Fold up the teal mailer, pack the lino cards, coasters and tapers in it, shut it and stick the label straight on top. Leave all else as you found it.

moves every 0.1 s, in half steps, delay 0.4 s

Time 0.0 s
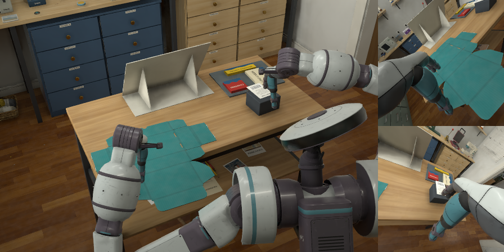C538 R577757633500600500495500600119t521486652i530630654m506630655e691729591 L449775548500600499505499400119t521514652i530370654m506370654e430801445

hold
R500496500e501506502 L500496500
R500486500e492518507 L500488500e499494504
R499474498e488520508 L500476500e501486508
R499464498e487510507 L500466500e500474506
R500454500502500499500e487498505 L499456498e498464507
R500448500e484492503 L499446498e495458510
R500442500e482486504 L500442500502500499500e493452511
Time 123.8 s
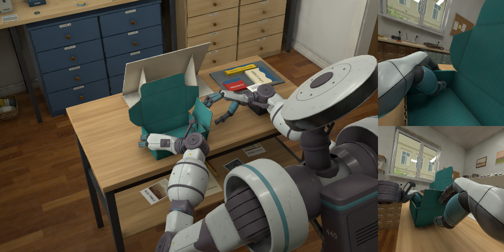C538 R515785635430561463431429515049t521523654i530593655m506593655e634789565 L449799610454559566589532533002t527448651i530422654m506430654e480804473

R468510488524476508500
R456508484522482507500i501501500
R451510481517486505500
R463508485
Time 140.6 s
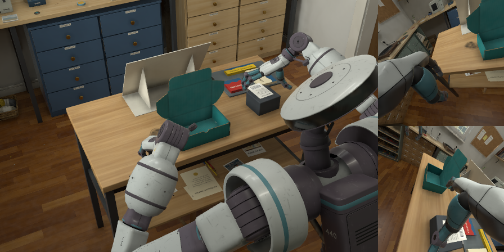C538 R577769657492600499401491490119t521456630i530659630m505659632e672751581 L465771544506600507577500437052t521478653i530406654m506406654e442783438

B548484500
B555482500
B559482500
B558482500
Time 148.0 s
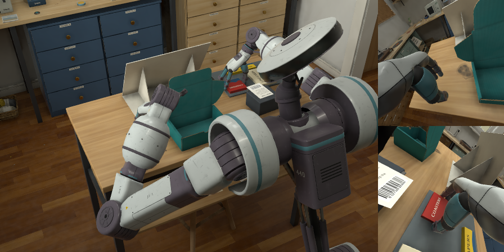C538 R549800720500600500408500460091t522506654i529618657m506616655e629751641 L457771596506600507577500436052t521478653i530406654m506406654e434783490

R515462405498498501500
R515468397e577520473
R515466397
R516466395496498501500
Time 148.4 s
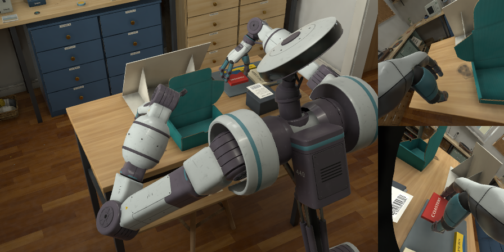C538 R550783712500600501408501460091t522506654i529618657m506616655e640751639 L457771596506600507577500436052t521478653i530406654m506406654e434783489

R517468397
R515468397
R515468397
R515466397498498501500
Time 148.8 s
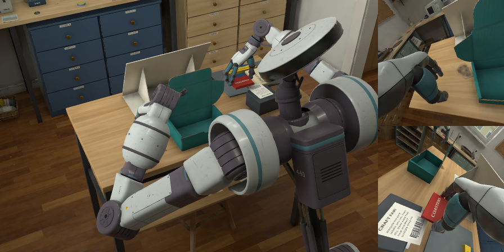C538 R554775691500600502408501460091t522506654i529618657m506616655e656755633 L457771596506600507577500436052t521478653i530406654m506406654e434783490

R511470399
R488480413496498499500e520498491
R462496429496498499500
R429510444
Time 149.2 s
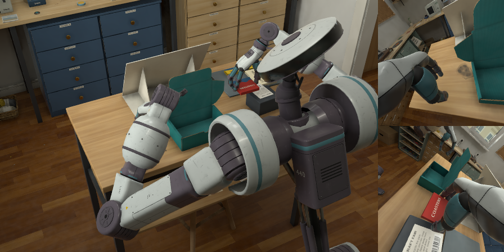C538 R557768669500600502409501459091t522506654i529618657m506616655e668755628 L457771596506600507577500436052t521478653i530406654m506406654e434783490

R408520454498498501500
R401522461
R401524461
R403524460
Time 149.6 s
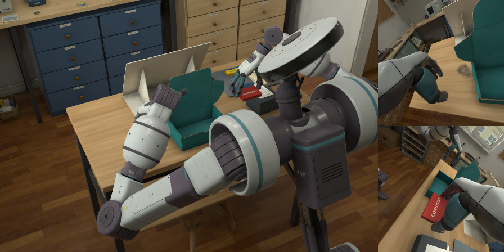C538 R553765652500600501409501458091t522506654i529618657m506616655e667757628 L457771596506600507577500436052t521478653i530406654m506406654e434783490

R403522460499498503500
R403524460
R401526461
R403524460
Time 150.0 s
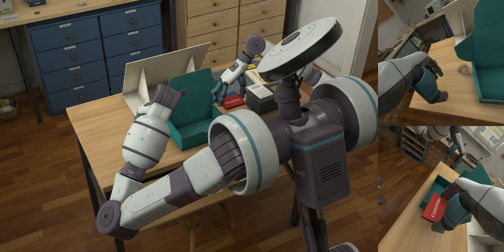C538 R532771643501600500410501457091t522506654i529618657m506616655e650763631 L457771596506600507577500436052t521478653i530406654m506406654e434783490

R411520464
R443512478503498501500
R480504492
R501500502501500502500
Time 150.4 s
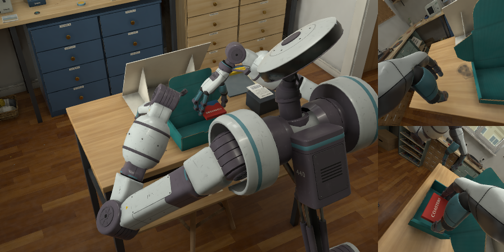C538 R511776634500600499410500457091t522506654i529618657m505616655e631768632 L457771596506600507577500436052t521478653i530406654m506406654e434783490

hold
R501504502
R498524507
R496548512
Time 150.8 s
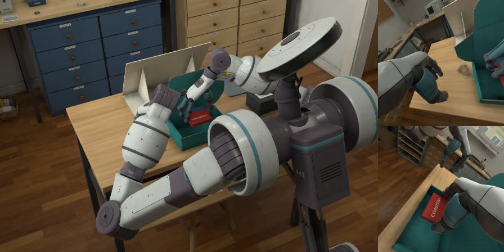C538 R501778630501600500410501456091t522506654i529618657m505616655e625769632 L457771596506600507577500436052t521478653i530406654m506406654e434783490

R499562509500502500500
R499562504
R502564499
R500560500
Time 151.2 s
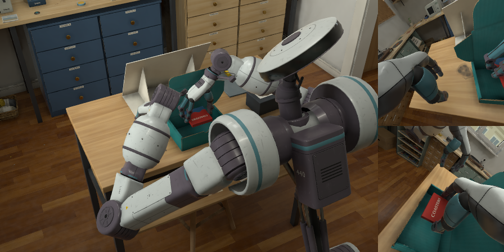C538 R501782631500600500410500456091t522506654i529618657m505616655e625771631 L457771596506600507577500436052t521478653i530406654m506406654e434783490

R500548500
R500532500
R500516500t498514500i500496501m502490500
hold
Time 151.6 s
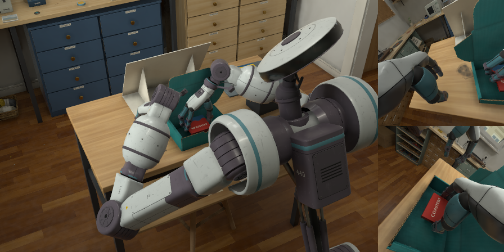C538 R501795632500600500410500457091t522506654i529618657m505616655e628776627 L457771596506600507577500436052t521478653i530406654m506406654e434783490

hold
R499502498t499511500i499497500m500493499
Rt500504500i500499500m500497500
Rt501500500i500501500m500501500
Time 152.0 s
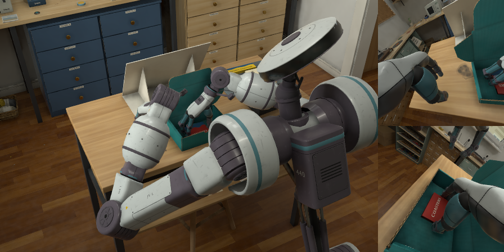C538 R501801632500600500410500457091t521506654i529618657m506616655e628778625 L457771596506600507577500436052t521478653i530406654m506406654e434783490

Rt501500500
Ri500502499m500502500
Rt500500501i500502499
Rt500498500i500504499m500503500
Ri500507498m500502500
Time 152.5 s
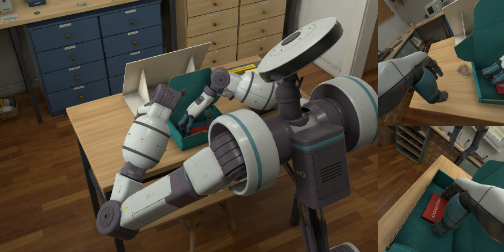C538 R501801632500600500410500457093t521504654i529618657m506617655e628778625 L457771596506600507577500436052t521478653i530406654m506406654e434783490

Rt500499500
Rt500498500i500504499m500501500
Rt500494500i501506499m500502500
Rt500494500i501506499
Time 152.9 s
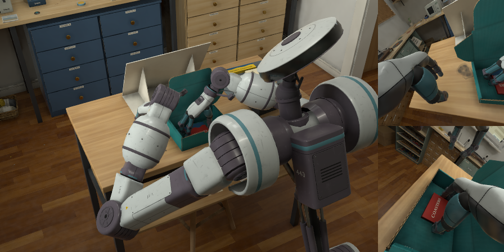C538 R501801632500600500410500457097t521502654i529620656m506620655e628778625 L457771596506600507577500436052t521478653i530406654m506406654e434783490

R502492499t500495500i501505499
R501454497i500502499
R504414494e493464528
R508394480i500499500
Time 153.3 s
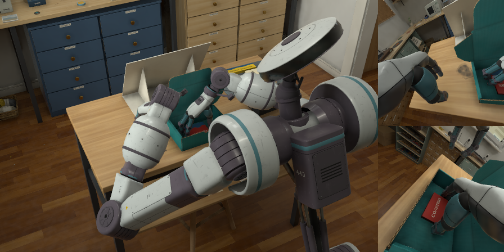C538 R501801632500600500410500457106t521497654i530625655m506621655e628778625 L457771596506600507577500436052t521478653i530406654m506406654e434783490

R515404469
R511440477i500503499
R505480490
Ri500506498
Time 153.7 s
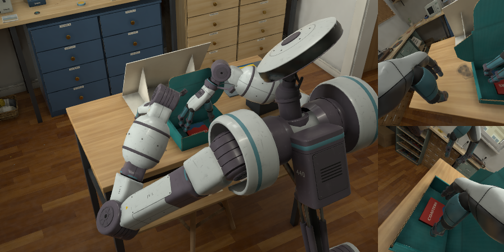C538 R502786630500600501410500457107t521495654i530622656m506622655e628772630 L457771596506600507577500436052t521478653i530406654m506406654e434783490

Ri500502498
Ri500502498
Ri500502498
R520498510500506500500t500502499i500506498m500498499
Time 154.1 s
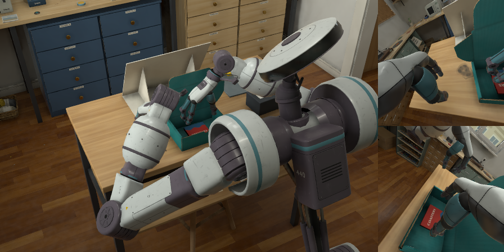C538 R504779627500600501410500457107t521494654i530621656m506622655e627770631 L457771596506600507577500436052t521478653i530406654m506406654e434783490

R559496528500518500500t500505500i500503498m500494500
R589494543500526500500t500508500i500499498m500491500
R599494546500528500500t500510500i500498498m500489500
R598494544500530500500t500510500m500489500
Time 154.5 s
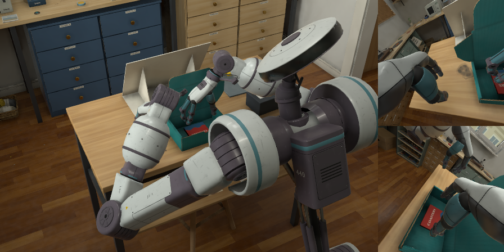C538 R505779628500600500409500458104t521495654i529618657m506621655e629770631 L457771596506600507577500436052t521478653i530406654m506406654e434783490

R594494543500530500500t500510500i500497499m500490500
R594494543500530500500t500503500i500493500m500495500
R594494545499528498500t500502500i500490500m499496500
R596494545499528498500t500502500i500490500
